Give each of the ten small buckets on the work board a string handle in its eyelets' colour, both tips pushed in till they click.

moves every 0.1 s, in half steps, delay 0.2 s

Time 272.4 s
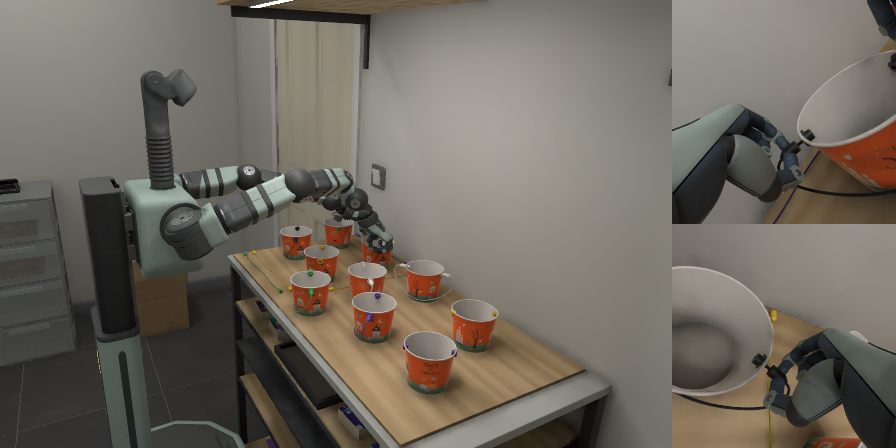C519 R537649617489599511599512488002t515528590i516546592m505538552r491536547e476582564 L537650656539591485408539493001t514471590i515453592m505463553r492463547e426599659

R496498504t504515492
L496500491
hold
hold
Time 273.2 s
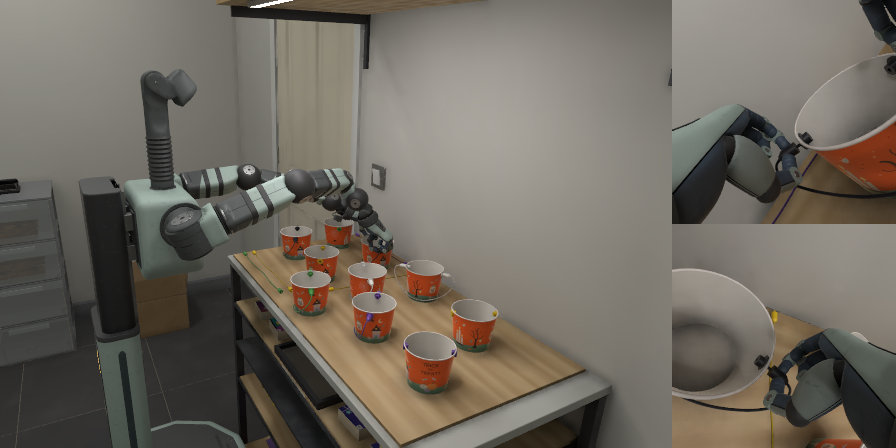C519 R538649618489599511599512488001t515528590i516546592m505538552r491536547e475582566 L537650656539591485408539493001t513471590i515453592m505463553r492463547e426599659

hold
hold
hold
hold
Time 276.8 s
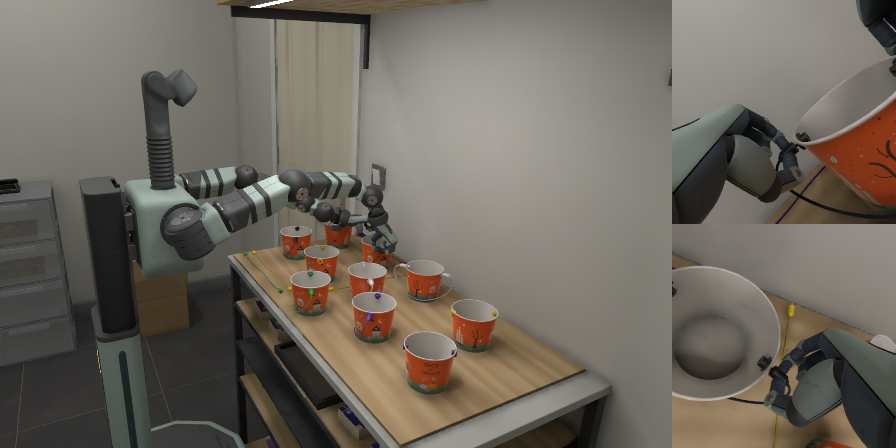C519 R538650619470595512595531494001t514528590i516546592m505538552r491536547e472584573 L537650656557582490418555483001t514471590i515453592m505463553r492463547e422602666

R493498510503498463500 L500502482497502537500
R495498511502498470500 L499502484498502530500
R495498511500498496500 L497502483499502506500
R495498511500498518500 L496502482499502484500
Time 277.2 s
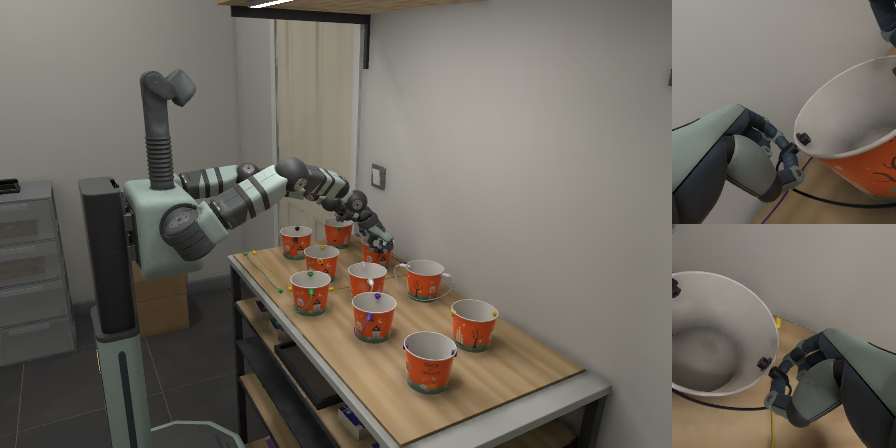C519 R538650618495599513600506494001t514529590i516546592m505538552r491536547e471575567 L537650655535593489407533483001t515471590i515453592m505463553r492463547e426598658

R494498513500498518500 L494500486500502482500
L495500484
Rt505514493i503484488
hold
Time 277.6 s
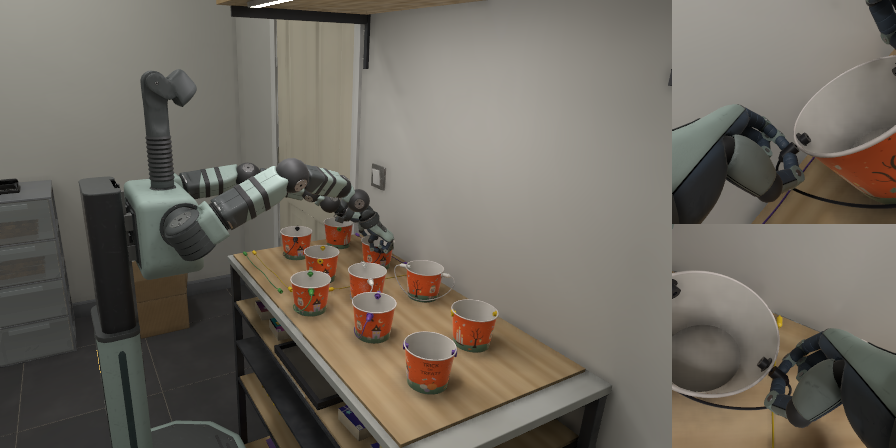C519 R538650619489599513599512494001t514529590i516546592m505538552r491536547e471575567 L537650655541591489409538482001t515471590i515453592m505463553r492463547e426598659

R494496508501498503500 L498500481499504497500
R496498509499498515500 L497502483499508484500
R497498510496498530500 L496502482501510471500
R496500512495498536500 L495502484502510465500
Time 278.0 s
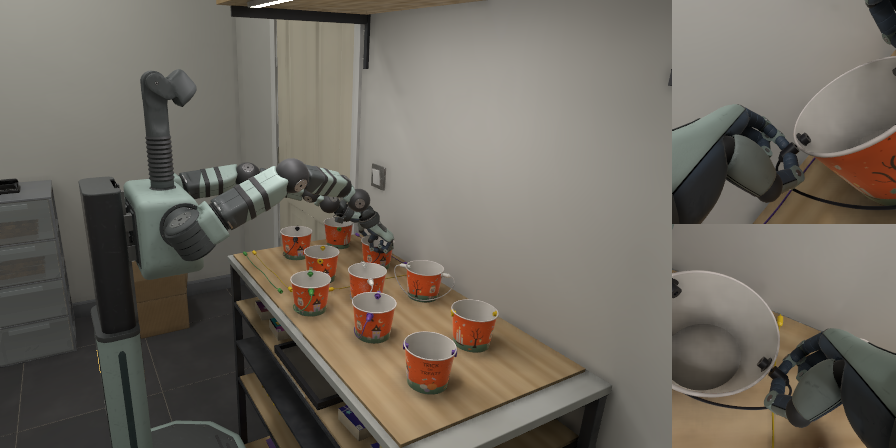C519 R538649619488598513599513494001t514528590i516546591m505538552r491536547e471576567 L537650655542590489410540482001t515471590i515453592m505463553r492463547e425598660

R494498513498498530500e495584554 L497502483502510470500
R490498511500496504500e498534521 L498500481500508496500
R487498507499496479500 L499500479498506521500
R487496504499498466500 L500498478499504533500
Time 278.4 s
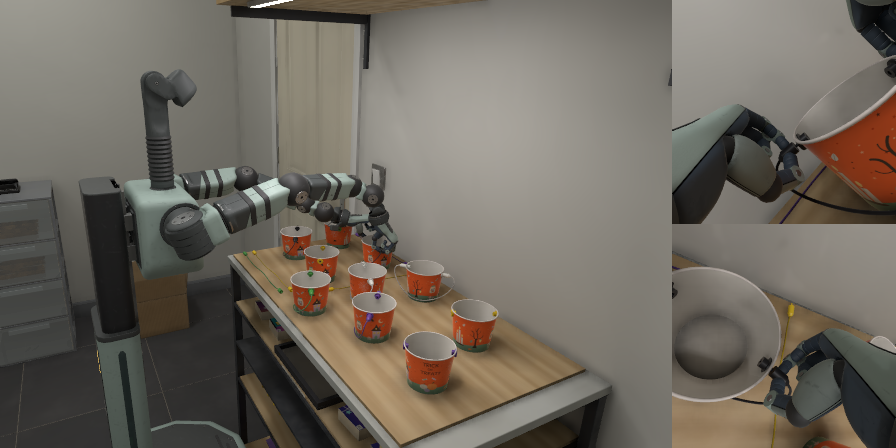C519 R539649619466594510594534494001t514528590i516546591m505538552r491536547e471587575 L537650656560579488420559488001t515471590i515453592m505463553r492463547e422602666

R487498504501498462500 L498498477500502536500
R489498508501498462500 L499500479499502538500
R493498510502498470500 L500500482498502530500
R495498511500498496500 L497502483497502505500
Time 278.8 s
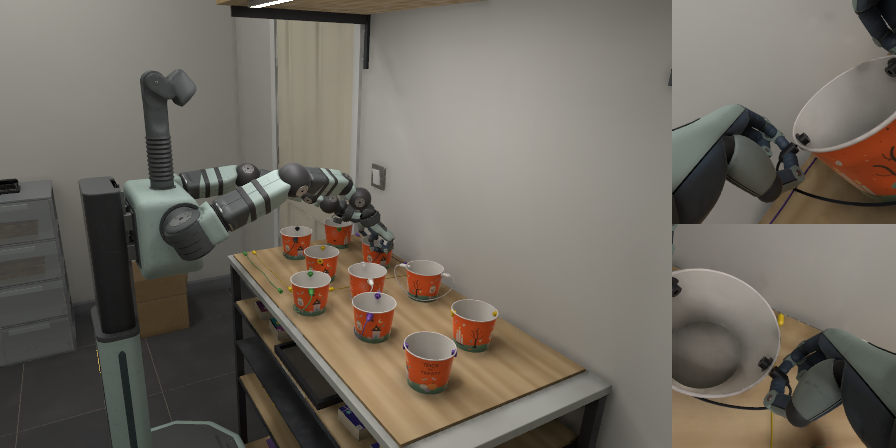C519 R538649619489599510599512494001t514528590i516546591m505538552r491536547e472579568 L537650655540591487409539488001t515471590i515453592m505463553r492463547e425599661

R495498511500498518500 L494502481499502484500
R494498513500498518500 L493500483500504482500
Lt504485493i504516487
hold
